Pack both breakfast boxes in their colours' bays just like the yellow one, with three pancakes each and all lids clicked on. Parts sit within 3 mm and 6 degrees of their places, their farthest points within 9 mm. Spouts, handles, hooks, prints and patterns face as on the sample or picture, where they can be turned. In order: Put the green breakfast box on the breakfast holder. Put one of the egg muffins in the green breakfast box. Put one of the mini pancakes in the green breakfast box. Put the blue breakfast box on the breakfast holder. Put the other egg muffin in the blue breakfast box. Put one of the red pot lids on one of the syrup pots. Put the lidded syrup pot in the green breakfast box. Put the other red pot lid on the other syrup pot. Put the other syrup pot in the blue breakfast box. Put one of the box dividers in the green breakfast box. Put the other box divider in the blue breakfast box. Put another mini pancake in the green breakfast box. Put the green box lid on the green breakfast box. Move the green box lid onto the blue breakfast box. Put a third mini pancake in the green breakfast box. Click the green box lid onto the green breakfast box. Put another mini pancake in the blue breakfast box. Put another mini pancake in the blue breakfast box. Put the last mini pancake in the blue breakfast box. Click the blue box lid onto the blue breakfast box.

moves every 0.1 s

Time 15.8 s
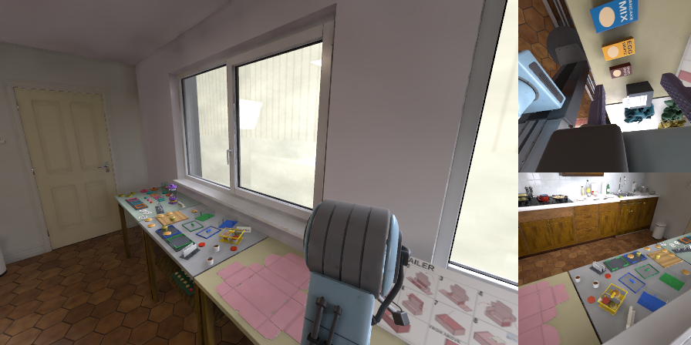C512 R571628370500600500571500571072e531535313 E455513

hold
E491504
E470513
E438527
E405542
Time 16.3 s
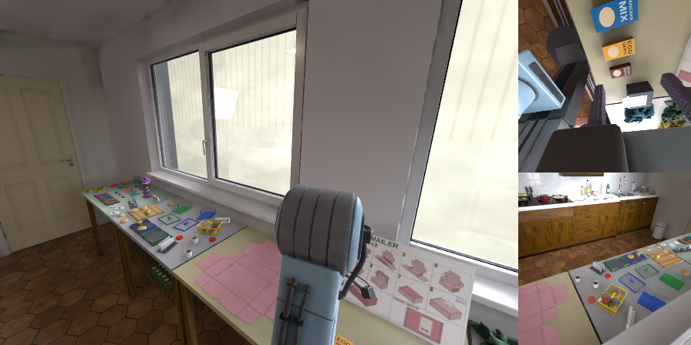C516 R549627379500600500559500580072e519533317 E446516

E377554
E359562
E353565
E358562
E376555
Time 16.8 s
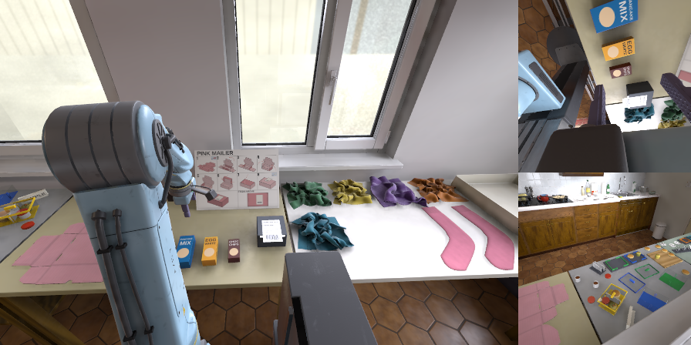C535 R436621372500600500489500599072e456527306 E404535

E405542
E441526
hold
hold
hold
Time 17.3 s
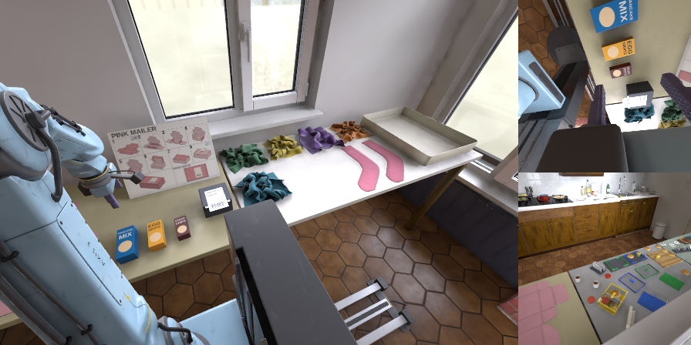C542 R402619351500600500463500593072e438525292 E388542

hold
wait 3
B502500499
B506500497
B511500495
B516500493
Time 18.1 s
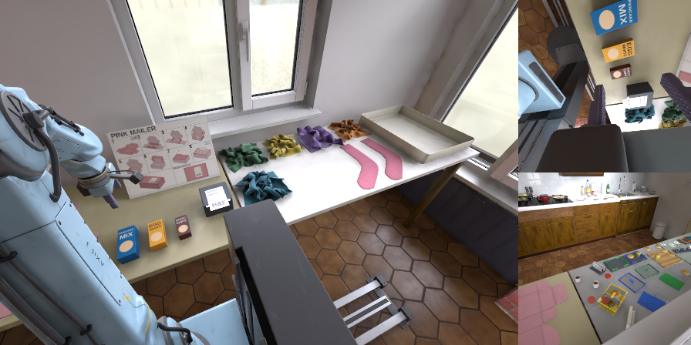C542 R401619350500600500463500593072e439525292 E388542

B521500491
B525500488
B530501486
B535501484
B540501482
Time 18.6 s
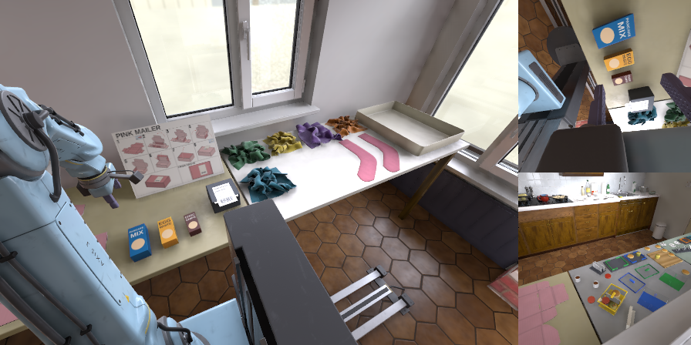C542 R401619350500600500463500593072e440525293 E388542

B544503480
B547504478
B551504477
B556505475
B558507474
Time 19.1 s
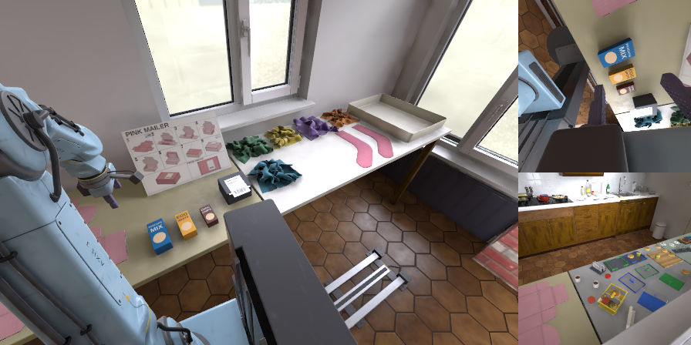C542 R401619350500600500463500593072e441525293 E388542

B561509472
B565510470
B566512470
B567514470
B569516469
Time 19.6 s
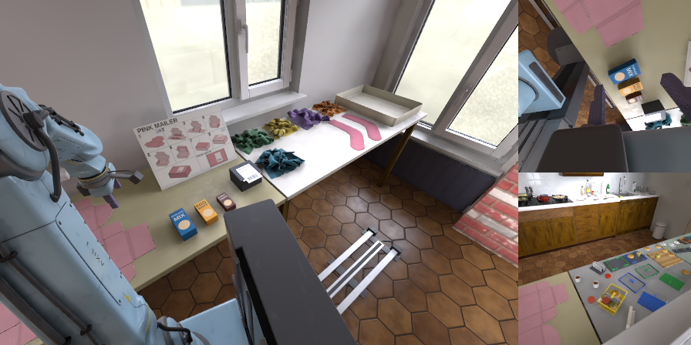C542 R401619350500600500463500593072e441525294 E388542

B572518468
B572520467
B572522467
B571524467
B571526467
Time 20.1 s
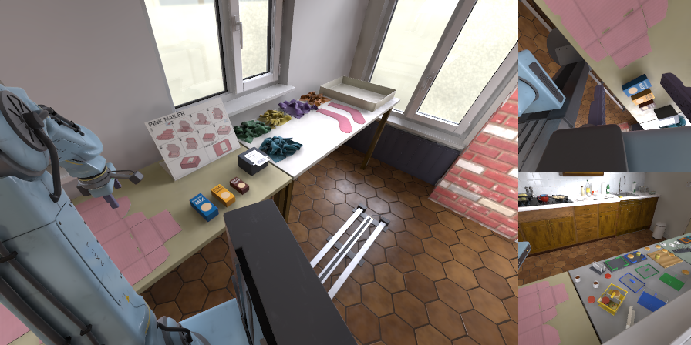C542 R401619350500600500463500593072e441525294 E388542

B569527467
B568528468
B565529469
B563531469
B560531470
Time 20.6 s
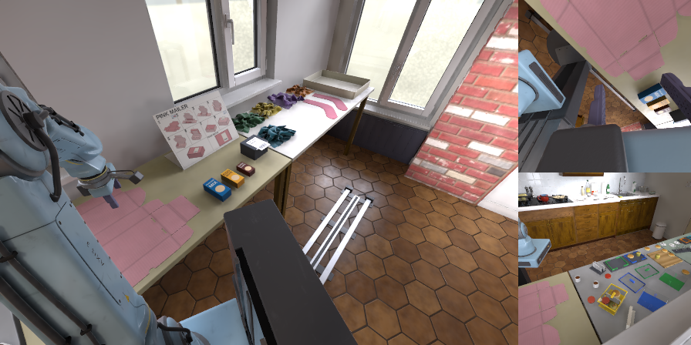C542 R401619350500600500463500593072e440525294 E388542

B559531470
B556531472
B550530474
B547530475
B543528476
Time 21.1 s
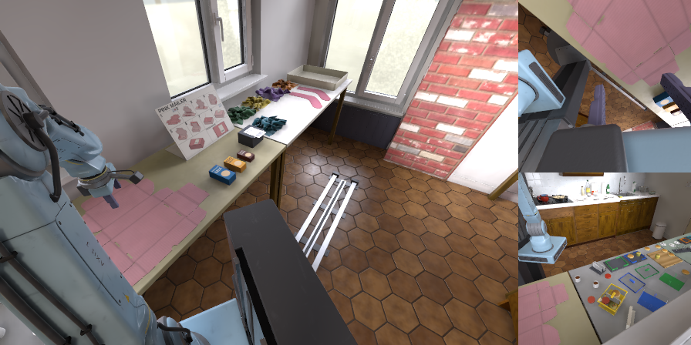C542 R401619350500600500463500593072e440525294 E388542

B540526478
B536525480
B532524482
B528521484
B524519486
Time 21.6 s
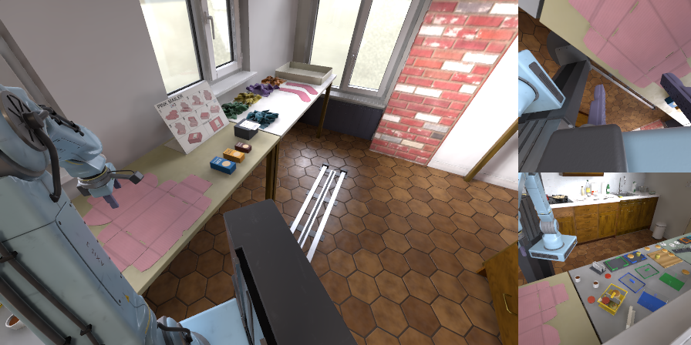C542 R401619350500600500463500593072e439525293 E388542

B520516488
B517513490
B513511492
B509508495
B505504497
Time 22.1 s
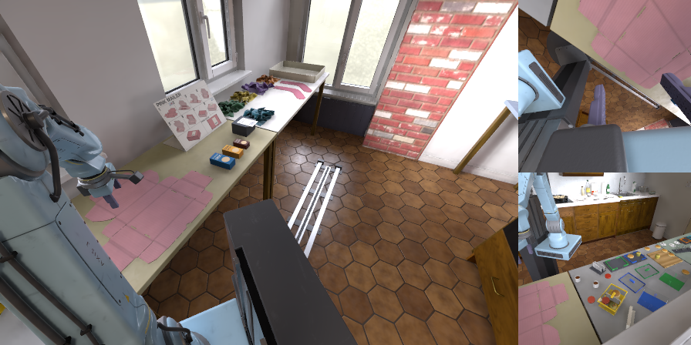C542 R401619350500600500463500593072e438525292 E388542

hold
hold
hold
hold
hold
E503500
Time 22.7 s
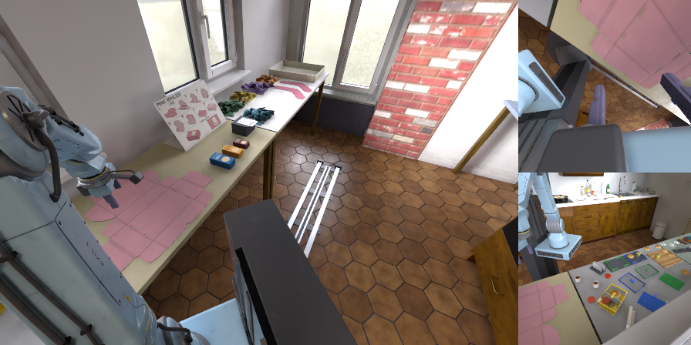C542 R401619350500600500463500593072e438525292 E388542

E519500
E544500
E576500
E605500
E631500
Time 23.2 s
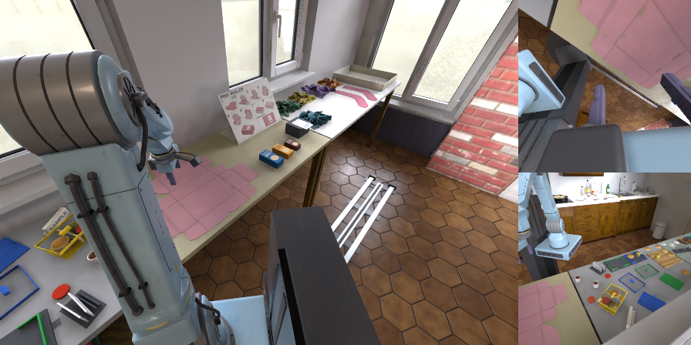C542 R446619377500600500496500600072e461525310 E407542

E650500
E662500
E664500
E659500
E647500
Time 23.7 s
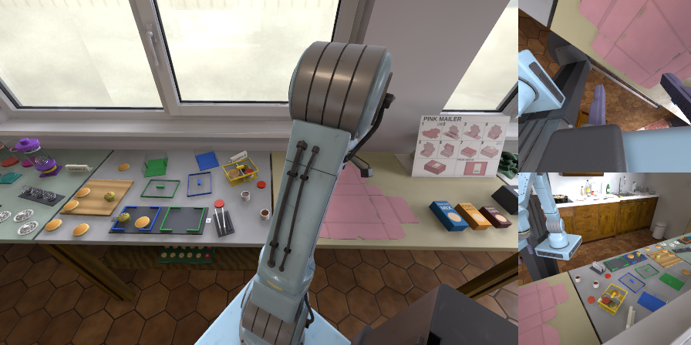C542 R574619371500600500572500569072e533525315 E456542

E626500
E600500
E567500
hold
hold
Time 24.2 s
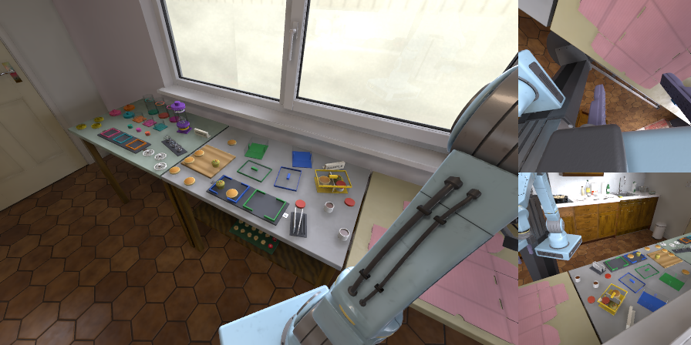C542 R626619328500600500595500532072e565525295 E481542

hold
hold
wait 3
B501501500
B506505500
hold
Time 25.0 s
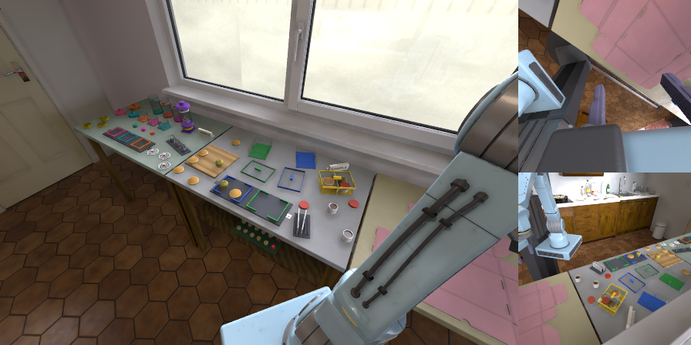C542 R626619327500600500595500531072e566525294 E482542

hold
hold
hold
hold
hold
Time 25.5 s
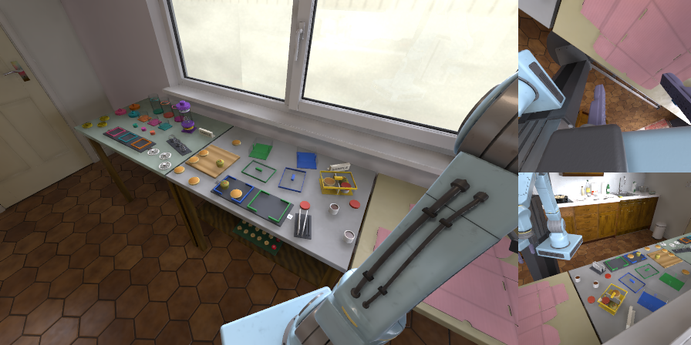C542 R626619327500600500595500531072e566525294 E482542

hold
R500503500e500503500
R500510500e500510500
R500518500e500518500
R500524500e501522501
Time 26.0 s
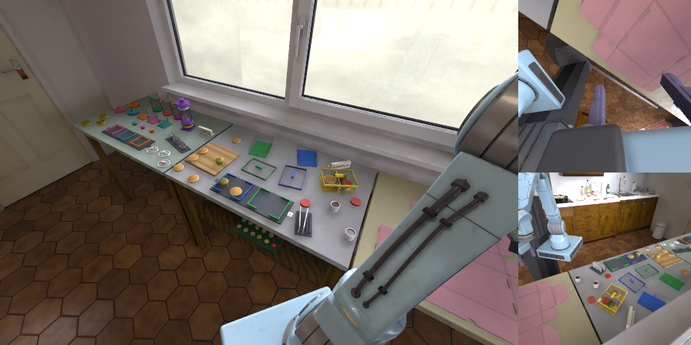C542 R627619327500600500595500531072e566524294 E482542

R500527500e502522502
R500524500e501521501
R500520500e500520499
R499517500e499520499
R500512500e497518498
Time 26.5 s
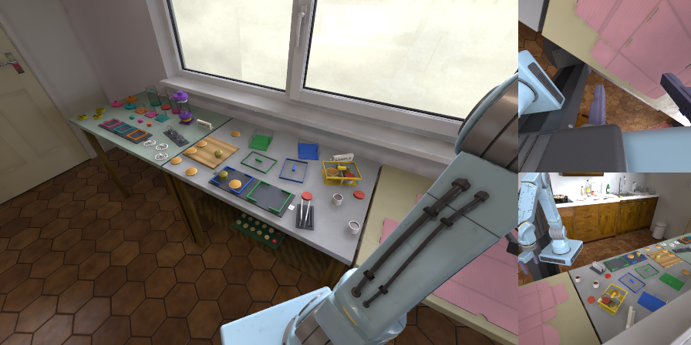C542 R626620327500600500595500531072e566525294 E482542

hold
hold
hold
hold
hold
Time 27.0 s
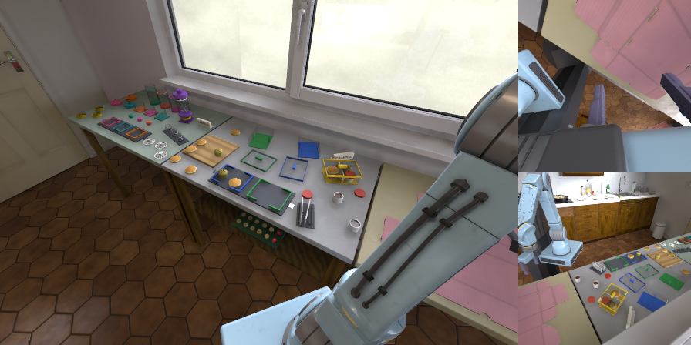C542 R627619327500600500595500531072e566525294 E482542

R493501508499497500460
R485502516498493499460
R476503525496488498460
R471504530495484497463
R469505534494482497500
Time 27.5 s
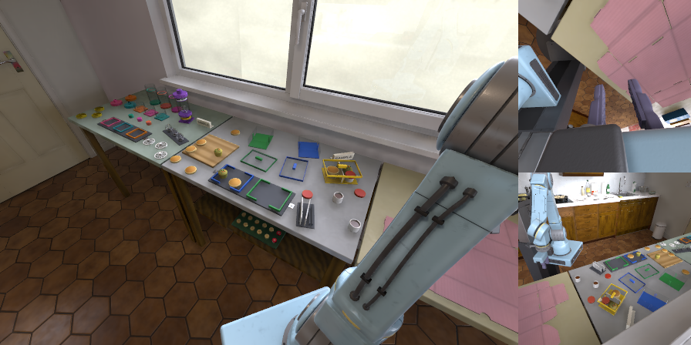C542 R616620338504600494587499549024e562525297 E482542

R469504534494483497500
R468505534494482496500
R468505535495482496500
R469504534496482496500
R469504535496482495500
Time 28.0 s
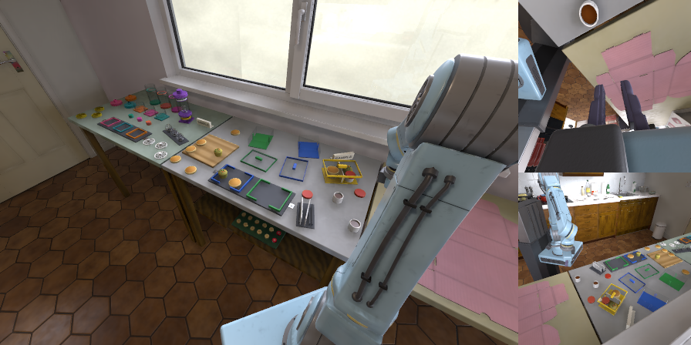C542 R599622357515598487566500575021e558526305 E482542

R469504534496482494500
R469505535496482495500
R469504535497482495500
R470504535497483494500
R469504535498482494500
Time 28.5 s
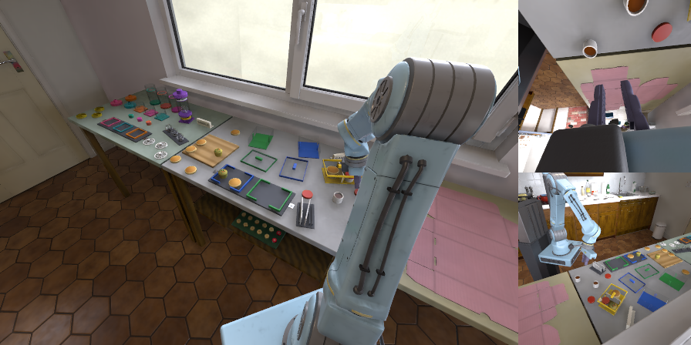C542 R582625376530595488537500593021e553529316 E482542

R468505536498482494500
R469504535498482493500
R469504537499482493500
R469505537499482493500
R470505536500482494500e489512522
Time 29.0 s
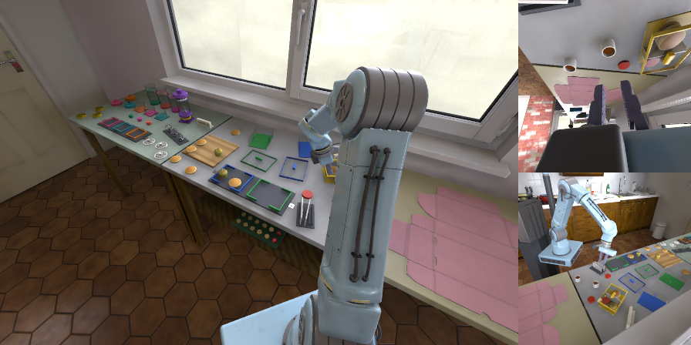C542 R566627396544590498504500600021e546535329 E482542

R469505537500482494500e488513522
R470505537501482493500e486514521
R469505538501482493500
R470505538502482494500
R470506538502482494500
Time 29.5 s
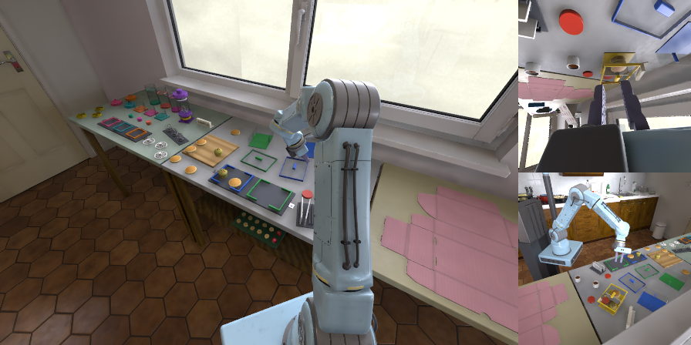C542 R549629416552584516471500596021e538542340 E482542

R470506539503482494500
R470506539503482494500
R470506539504481494500
R471507539504482494500
R471508541504482494500
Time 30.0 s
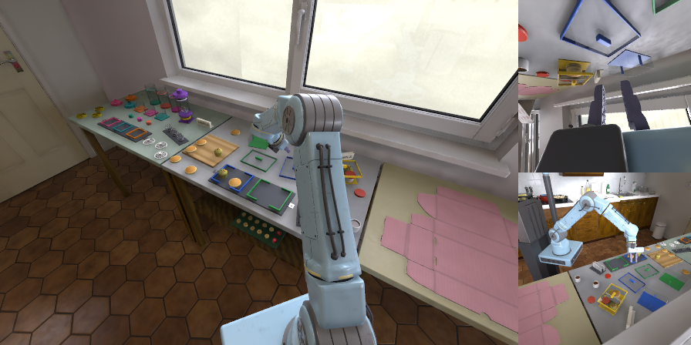C542 R533633438552576538441500581021e529552350 E482542

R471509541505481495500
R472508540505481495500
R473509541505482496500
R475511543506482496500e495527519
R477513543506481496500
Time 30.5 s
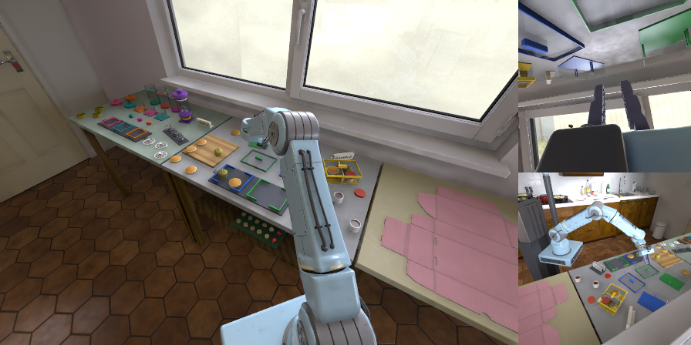C542 R519638460542568561417500556021e523566360 E482542

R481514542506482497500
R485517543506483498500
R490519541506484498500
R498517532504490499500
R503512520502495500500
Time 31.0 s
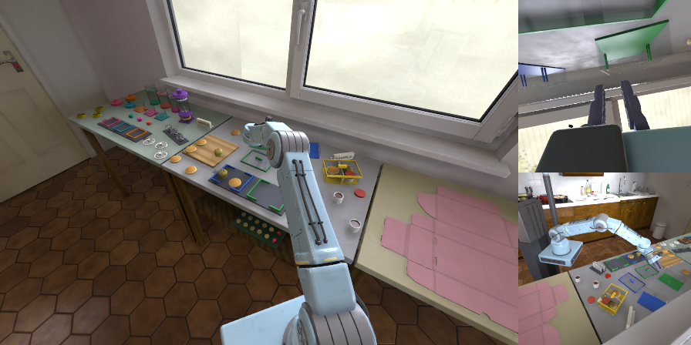C542 R513647480527561575406500534021e522584370 E482542

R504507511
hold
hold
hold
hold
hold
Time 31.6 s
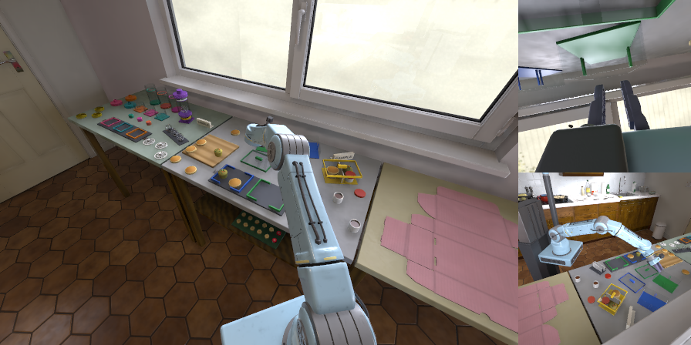C542 R514648482526560575406500533021e523588371 E482542

R502495499498500501500
R505490496495500502500
R513489488491501503500
R520493482488501504500
R525501483487501504500
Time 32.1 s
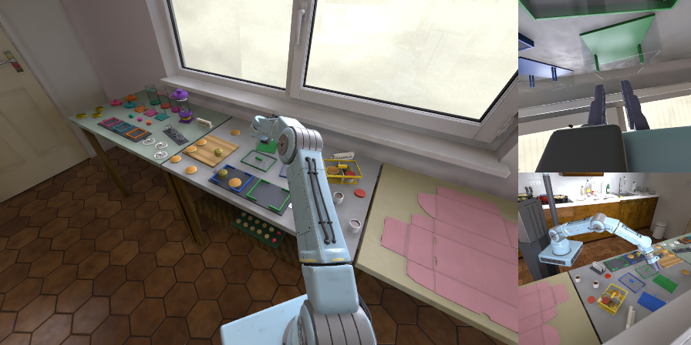C542 R520644476524572566406500534021e530582370 E482542

R523508487488500504500
R514512495492500503500
R507510502496500502500
R502507504
hold
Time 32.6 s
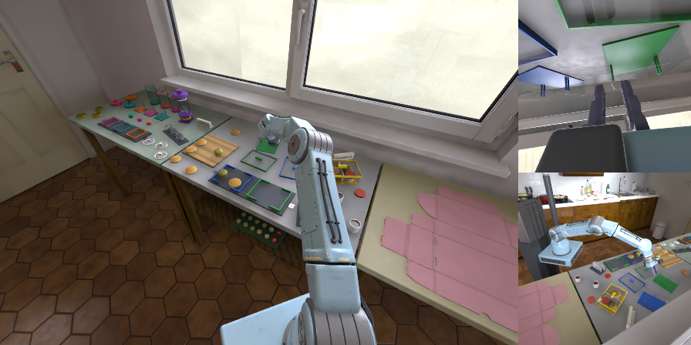C542 R526649475521579558406500534021e537584371 E482542

R500500501
hold
hold
hold
R501505503
R502510507
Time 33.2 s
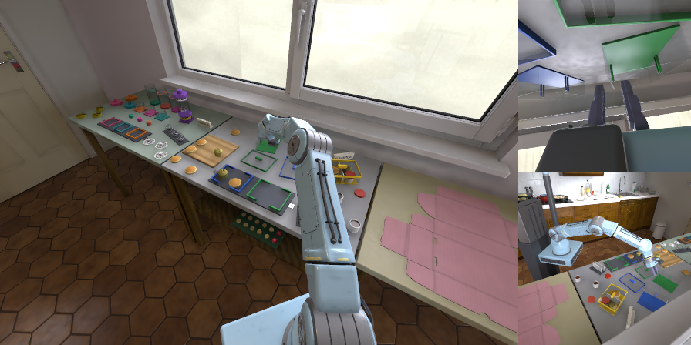C542 R526649476521579558406500534021e537585372 E482542

R503514510
R503513511
R503513510
R502511508
R500507506
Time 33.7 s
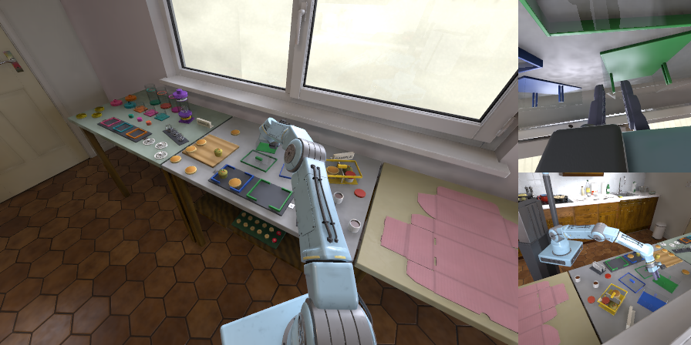C542 R527656481521579558406500534021e535596375 E482542

R498503503
hold
hold
R500500501500500500478
hold
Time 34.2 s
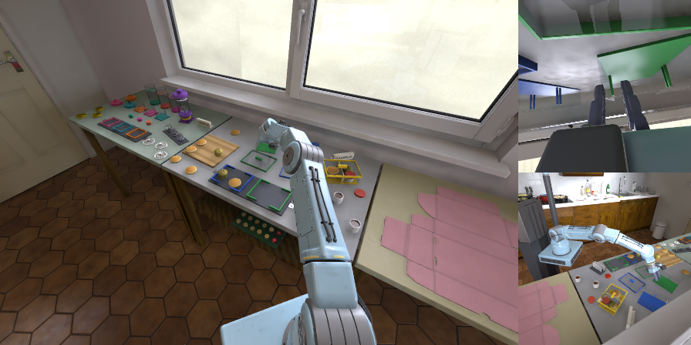C542 R527657482521579558406500534020e535598375 E482542

hold
hold
hold
hold
R500489499500503500500
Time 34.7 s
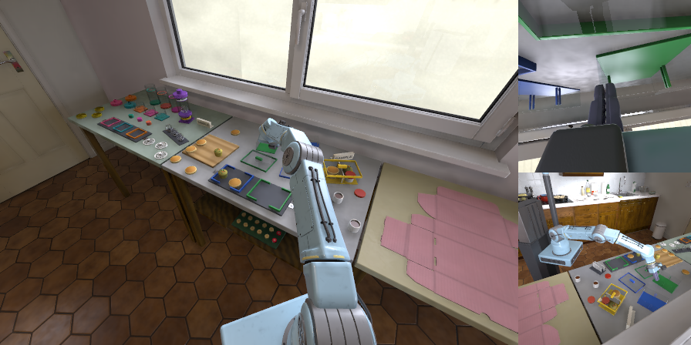C542 R527657482521579558406500534002e535598375 E482542

R500478497500508500500
R497466487501516500500
R493464476500523501500
R489468463500527501500e483463485
R486481453500528501500e482462483
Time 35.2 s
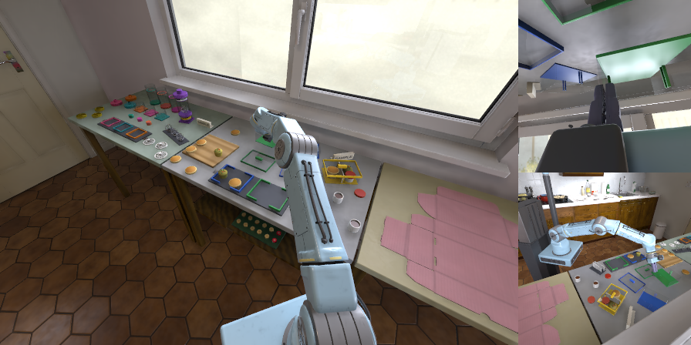C542 R524642472537579548422499562002e528585371 E482542

R485491449501529501500
R483496446501529501500
R483499445500529501500
R483500446500529501500
R483500446501529501500
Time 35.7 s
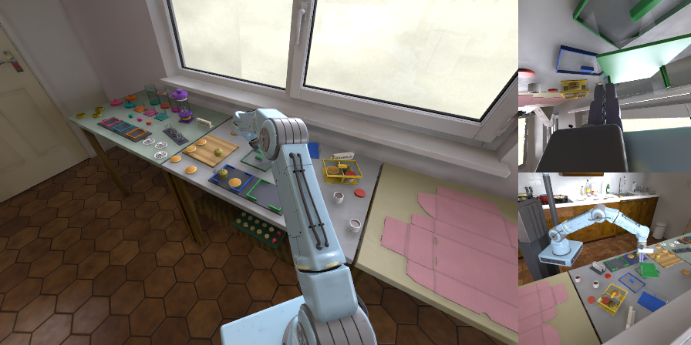C542 R515640444555580524464497593002e516570361 E482542

R483500446501529501500
R482500445501529501500
R481500446501529500500
R481501446501529500500e493488489
R481503447501528501500
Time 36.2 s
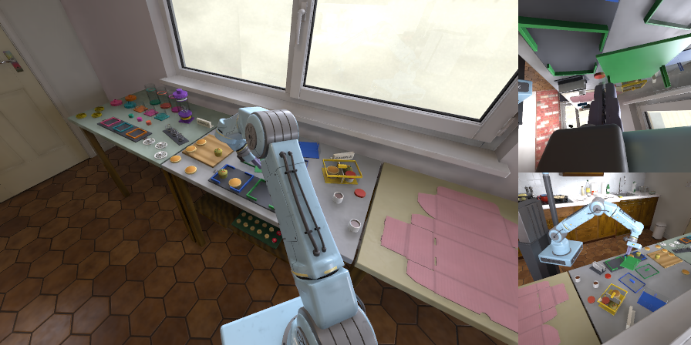C542 R506640415559581495517494598002e510562354 E482542

R483509450500527501500
R484513455500526500500
R489516469500519499500
R494515486500510500500
R498512495500504500500
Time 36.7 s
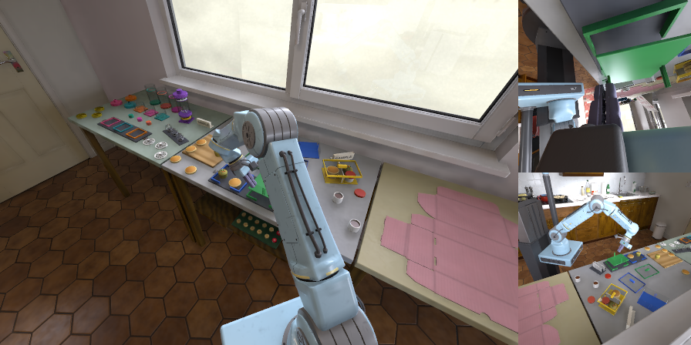C542 R499646396552581474552494585002e508560352 E482542

R500506498
hold
R499500500
hold
R500500500
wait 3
R500503500501500499500
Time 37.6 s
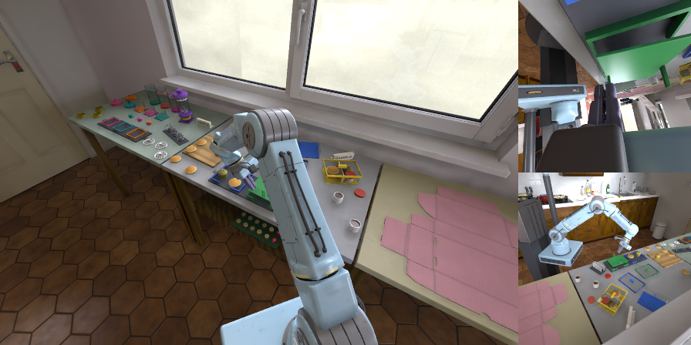C542 R499648396552581473553494584002e508561353 E482542

R501506500502499499500
R501510499
R501512499
R502509499500500499500
R503503499
